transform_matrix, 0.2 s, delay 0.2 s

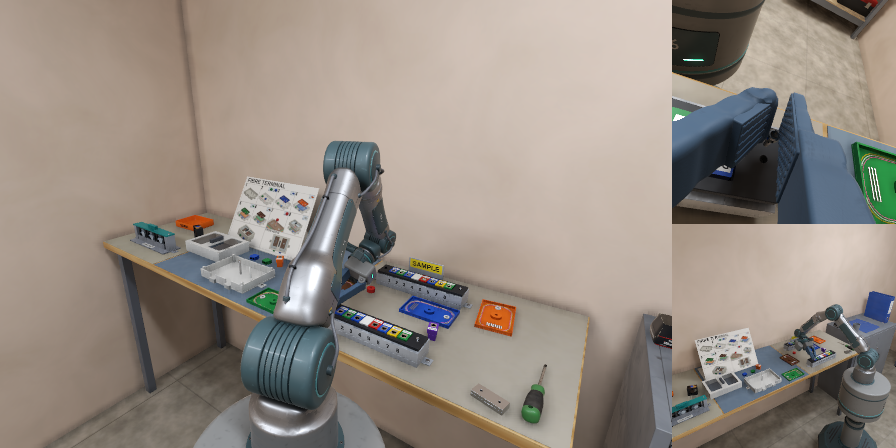R 414 87 83, -80 37 -47, 33 93 17, 7. Base. Camera -409 -242 597, 89 33 -32, 35 -94 0
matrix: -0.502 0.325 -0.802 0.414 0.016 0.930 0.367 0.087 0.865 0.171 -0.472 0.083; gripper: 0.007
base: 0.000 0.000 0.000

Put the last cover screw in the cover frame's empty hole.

matrix: -0.501 0.325 -0.802 0.423 0.017 0.930 0.367 0.088 0.865 0.171 -0.472 0.074; gripper: 0.005
